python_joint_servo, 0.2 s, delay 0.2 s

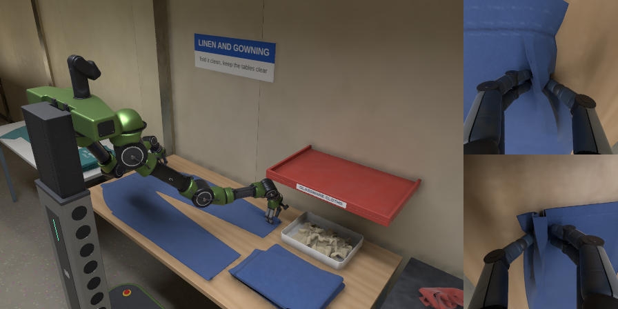R joints 26 42 47 21 -53 147, 710 -489 18, 0 0 -100, -100 -1 0, 22, tips 0 -17 145, 12 22 146, -12 22 146. L joints 19 25 76 14 -63 158, 655 398 18, 0 0 -100, 100 0 0, 21, tips 0 15 146, 12 -23 146, -12 -23 146. Torso joints 580. Base. Camera -567 -1324 1107, 68 60 -43, 67 -74 1
right.servo_j([0.449, 0.726, 0.823, 0.361, -0.934, 2.563])
right.gripper.move(0.022)
right.move_thumb(0.000, -0.017, 0.145)
right.move_index(0.012, 0.022, 0.146)
right.move_middle(-0.012, 0.022, 0.146)
left.servo_j([0.337, 0.429, 1.325, 0.239, -1.099, 2.766])
left.gripper.move(0.021)
left.move_thumb(0.000, 0.015, 0.146)
left.move_index(0.012, -0.023, 0.146)
left.move_middle(-0.012, -0.023, 0.146)
torso.move(0.580)
base.move(0.000, 0.000, 0.000)

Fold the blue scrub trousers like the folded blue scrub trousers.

right.servo_j([0.454, 0.702, 0.853, 0.361, -0.944, 2.562])
right.gripper.move(0.009)
right.move_thumb(0.000, -0.009, 0.145)
right.move_index(0.012, 0.017, 0.147)
right.move_middle(-0.012, 0.016, 0.147)
left.servo_j([0.341, 0.413, 1.343, 0.243, -1.100, 2.763])
left.gripper.move(0.007)
left.move_thumb(0.000, 0.006, 0.146)
left.move_index(0.012, -0.017, 0.147)
left.move_middle(-0.012, -0.017, 0.147)
